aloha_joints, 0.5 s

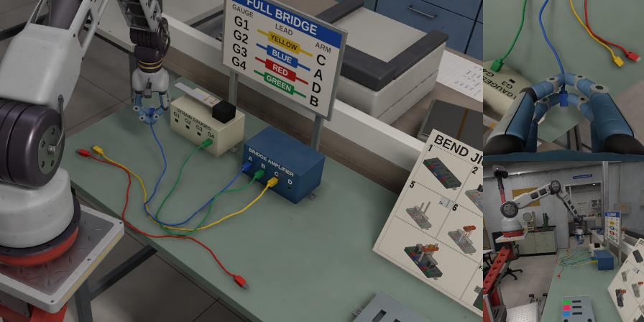R joints -12 62 86 0 32 -106, 729 129 116, 0 1 -100, -46 89 0, 0, tips 18 -2 146, 18 6 147, -18 12 146, -18 -12 146. Torso joints 621. Base. Camera -463 -612 1141, 71 28 -64, 42 -91 6
[-0.206, 1.079, 1.506, 0.009, 0.552, -1.855, 0.00, 0.018, -0.002, 0.146, 0.018, 0.006, 0.147, -0.018, 0.012, 0.146, -0.018, -0.012, 0.146, 0.621, 0.000, 0.000, 0.000]

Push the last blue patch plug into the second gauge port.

[-0.156, 1.081, 1.521, -0.001, 0.540, -1.522, 0.00, 0.018, 0.027, 0.125, 0.018, -0.037, 0.113, -0.018, -0.028, 0.118, -0.018, 0.028, 0.118, 0.621, 0.000, 0.000, 0.000]
